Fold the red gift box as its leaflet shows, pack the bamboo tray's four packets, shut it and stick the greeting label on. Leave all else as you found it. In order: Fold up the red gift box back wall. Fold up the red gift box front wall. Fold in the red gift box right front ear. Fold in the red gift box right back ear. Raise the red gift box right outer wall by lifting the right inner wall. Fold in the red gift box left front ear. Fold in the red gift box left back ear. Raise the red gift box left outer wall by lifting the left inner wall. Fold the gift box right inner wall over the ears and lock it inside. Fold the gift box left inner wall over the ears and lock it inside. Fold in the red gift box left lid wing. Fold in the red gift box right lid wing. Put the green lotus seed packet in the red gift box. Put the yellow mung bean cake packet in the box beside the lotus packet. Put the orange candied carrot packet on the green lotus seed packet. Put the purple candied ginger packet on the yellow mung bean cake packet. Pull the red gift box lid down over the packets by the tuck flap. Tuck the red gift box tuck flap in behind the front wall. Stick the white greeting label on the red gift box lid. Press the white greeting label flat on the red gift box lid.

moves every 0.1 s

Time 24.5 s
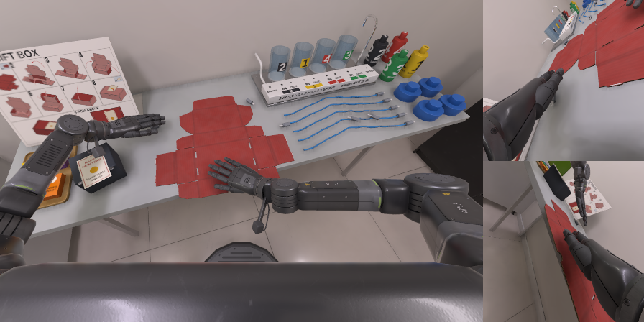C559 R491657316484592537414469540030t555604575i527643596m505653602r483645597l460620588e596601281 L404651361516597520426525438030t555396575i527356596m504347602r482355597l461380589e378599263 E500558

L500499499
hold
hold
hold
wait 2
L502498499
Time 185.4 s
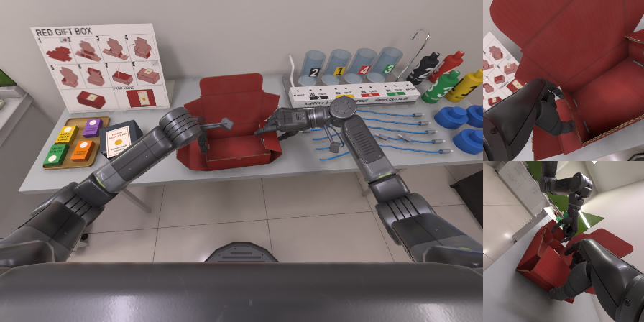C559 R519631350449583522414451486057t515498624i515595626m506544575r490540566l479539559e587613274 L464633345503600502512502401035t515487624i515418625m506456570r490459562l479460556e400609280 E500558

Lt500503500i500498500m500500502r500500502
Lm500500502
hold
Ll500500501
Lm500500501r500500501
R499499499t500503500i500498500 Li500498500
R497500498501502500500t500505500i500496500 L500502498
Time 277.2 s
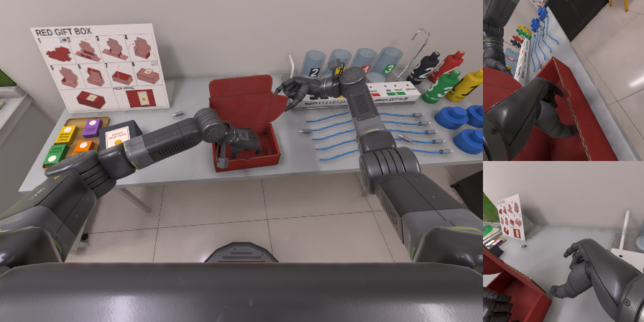C559 R530623384423558475469500595047t515504625i515589625m506544574r490540566l479540559e575597296 L499648342497598517402500483048t515497624i515411625m506456574r490459566l479461560e408598294 E500558

R476500491 Lt500499500
R493500483
R503500478 Li501499500
R501501476500500501500
R497501477 Lt501497500
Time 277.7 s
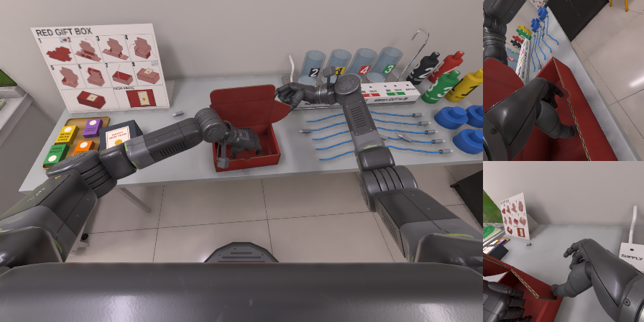C559 R526624376422558475470500595044t514508625i515589625m506544574r490540566l479540559e577605289 L500648342497598517402500483048t515498624i515412625m506456574r490459566l479461560e409598295 E500558

R492501480 Li501498500
R488501483t502494499
R485500486t504493499 Lt500496501
R482499490t505492499 Lt500495501i501497500
R480497495t505492500
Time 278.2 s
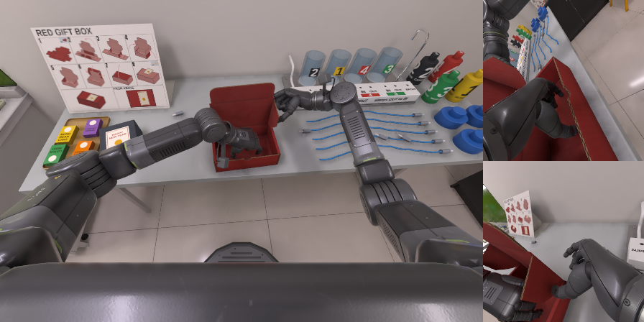C559 R521624369422557475470500595048t514504624i515589625m506544574r490540566l479540559e578611283 L499648342497598517402500483048t515497624i515411625m506456574r490459566l479461560e409598295 E500558

R479497499
R479497504 L497509499500501500500t500495501
R480497508t504499500
R482497511t504501500 Lt500495501
R484497514
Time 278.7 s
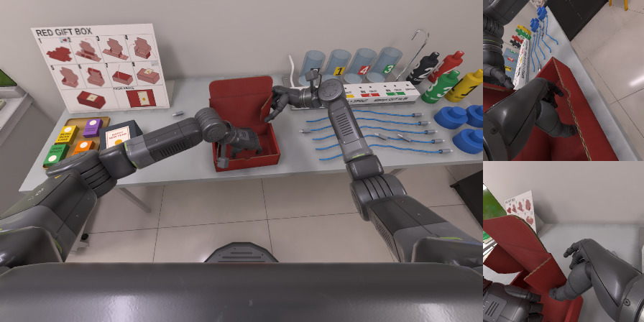C559 R512623372422557475469500595052t515500624i515589625m506544574r490540566l479540559e573610286 L499648342497598518401500483048t515497625i515411625m506456574r490459566l479461560e409598295 E500558

R485499515t503504501 Lt500495500
R488500516 Li501498501
R492501513t502505501 Lt500494500
R502500500t501506501
R510499485t501507500 Lt500496500
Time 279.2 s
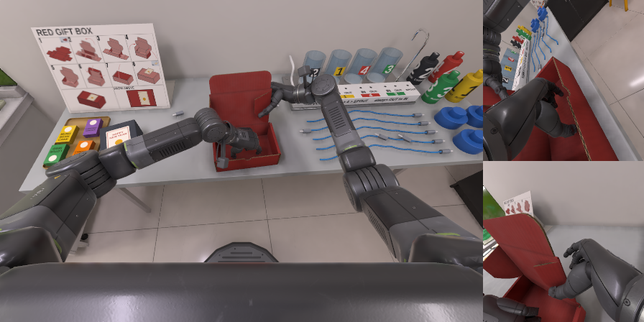C559 R510623376422557475469500595050t517502625i515589625m506544574r490540566l479540559e569607291 L499648342497598518401500483047t515495624i515410626m506456574r490459566l479461560e409598295 E500558

R520499479t500506500 Lt500491500i501507500m500500499r500500499l500500499
R526500482t499505500 Lt500483500i501517500m500500497r500500497l500500497
R529502491t498503500 Lt501476499i502523499l501500497
R527502500t498502500 Lt501479499i501520499m500500497r500500497
R522501509t498499500 Lt502490499i501511499m500500497r500500497l501499498
